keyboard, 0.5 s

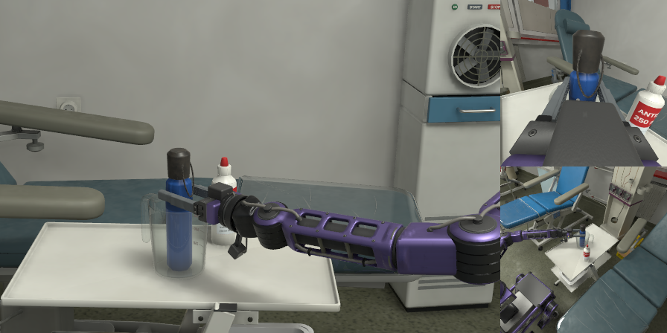R -131 579 1502, -76 0 65, 65 -1 76, 51. Camera 825, 1 33 94, 100 -2 0

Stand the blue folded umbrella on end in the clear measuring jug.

> z29
